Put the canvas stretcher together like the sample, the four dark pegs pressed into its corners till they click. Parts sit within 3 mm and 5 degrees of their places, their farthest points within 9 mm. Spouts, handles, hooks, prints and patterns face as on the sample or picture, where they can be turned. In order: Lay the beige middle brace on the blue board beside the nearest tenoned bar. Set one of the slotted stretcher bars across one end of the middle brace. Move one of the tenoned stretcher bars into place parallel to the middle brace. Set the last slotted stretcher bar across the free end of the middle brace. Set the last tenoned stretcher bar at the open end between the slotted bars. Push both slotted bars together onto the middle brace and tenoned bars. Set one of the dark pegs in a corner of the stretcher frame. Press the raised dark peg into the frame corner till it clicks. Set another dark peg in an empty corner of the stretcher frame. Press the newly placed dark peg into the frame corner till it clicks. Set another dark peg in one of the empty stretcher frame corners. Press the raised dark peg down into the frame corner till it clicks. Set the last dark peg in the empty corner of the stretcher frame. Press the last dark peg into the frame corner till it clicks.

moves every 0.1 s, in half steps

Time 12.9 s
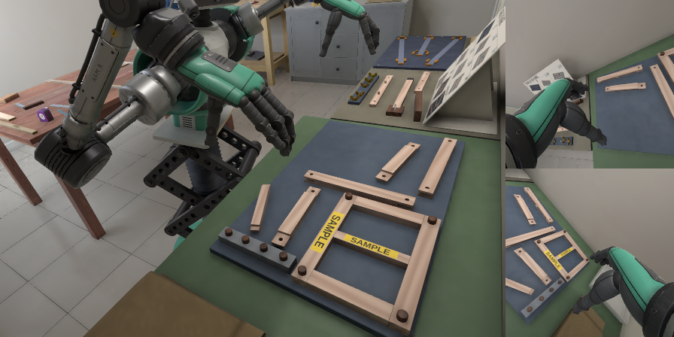C534 R488556349500600501597500475096t515488623i521606624m504606625r487607622l472604602e408565371 L551557449500600500403500524096t515512623i521394624m504394625r487393622l472396602e538527538

hold
B499497499
B498490495
B496480490
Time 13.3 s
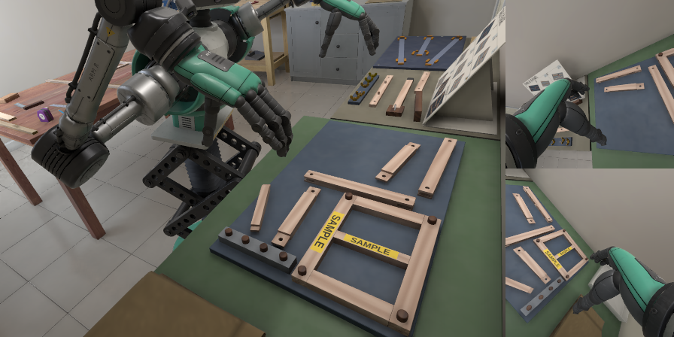C534 R486555348500600500597500474096t515488623i521606624m504606625r487607622l472604602e407565370 L550557447500600499403500525096t515512623i521394624m504394625r487393622l472396602e538527537

B494470486
B492462483
B490457480
B489455478
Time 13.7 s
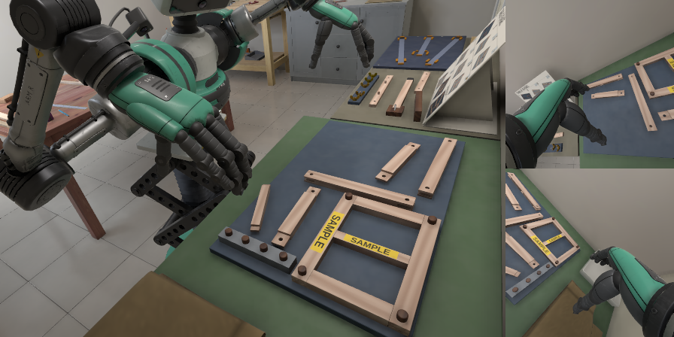C534 R473556332500600500595500470096t515488623i521606624m504606625r487607622l472604602e394565358 L542557428500600500404500529096t515512623i521394624m504394625r487393622l472396602e533527519

B489454478
B490456479
B491460481
B493467484
